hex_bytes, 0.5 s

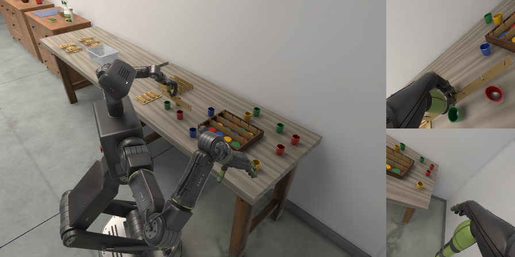R 144 719 649, 0 100 0, 93 0 38, 96, tips 15 -12 123, 21 106 124, 4 106 125, -13 107 122, -28 104 102. L -136 888 1480, 0 100 2, -75 1 -67, 0, tips 15 -42 124, 24 -55 125, 6 -54 125, -10 -42 56, -22 -42 51. Base. Camera 1012, 0 62 79, 100 0 0

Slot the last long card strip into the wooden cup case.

7FE807803800800800000800800800800800800800800800800800800800800800DAA72F7F882C7EB7FDFFF800800800800800800800800800800800800800800800800800800
